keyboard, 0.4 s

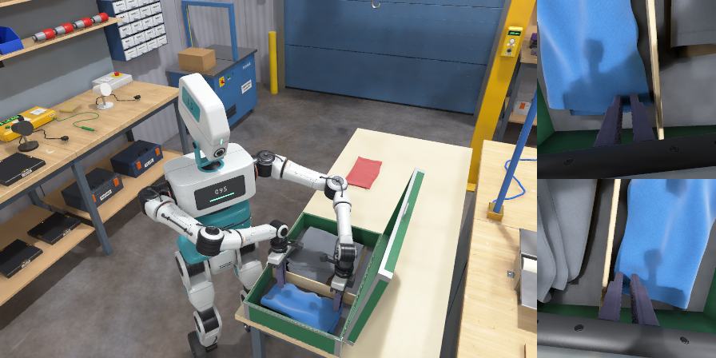R 3 1285 1103, 3 98 -18, -44 -15 -88, 14. L 212 1287 983, -9 99 -11, 44 14 89, 14. Base. Camera 1319, -2 57 82, 100 4 0

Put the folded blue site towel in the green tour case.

R> d2 f1 w5 x1 L> d1 f1 w2
